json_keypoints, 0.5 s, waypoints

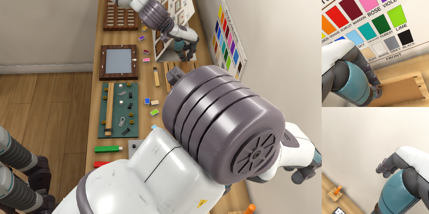R 518 -571 541, 0 0 -100, 100 0 0, 119, tips 21 -14 152, 30 130 154, 6 130 155. L 750 158 124, 8 -3 -100, -100 0 -8, 0, tips 21 -49 152, 25 -65 155, 9 -53 85. Base. Camera 285 -734 988, 25 60 -76, 94 -34 4
{"right": {"points": [518.0, -570.5, 660.5, 448.4, -570.6, 540.6, 587.4, -570.6, 540.4], "thumb": [21.3, -13.6, 151.9], "index": [30.0, 129.6, 153.6], "middle": [5.7, 130.3, 154.5]}, "left": {"points": [740.1, 161.7, 243.5, 740.2, 158.4, 123.1, 760.1, 158.5, 124.8], "thumb": [20.9, -49.2, 152.2], "index": [25.0, -65.1, 154.6], "middle": [8.8, -53.5, 85.0]}, "base": [0.0, 0.0, 0.000]}

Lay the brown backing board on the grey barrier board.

{"right": {"points": [517.8, -570.4, 660.8, 448.2, -570.5, 540.9, 587.2, -570.4, 540.7]}, "left": {"points": [735.6, 163.1, 278.6, 737.5, 158.9, 158.2, 757.4, 159.0, 160.2], "thumb": [25.6, -78.4, 139.1], "index": [31.3, -34.5, 139.1], "middle": [8.9, -54.7, 79.5]}, "base": [-0.1, 0.2, 0.000]}
